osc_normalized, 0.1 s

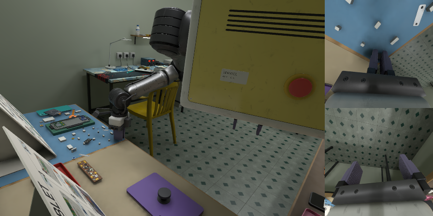R 447 -34 908, 0 0 -100, 0 -100 0, 94. L 143 469 862, -1 0 -100, 99 16 -1, 10. Base. Camera -499 28 1310, 87 34 -37, 40 -91 9

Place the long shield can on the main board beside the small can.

[0.000, 0.000, 0.000, 0.000, 0.000, 0.000, -1.00, 0.024, 0.003, 0.000, 0.000, 0.000, 0.000, 0.77, 0.000, 0.000, 0.000]
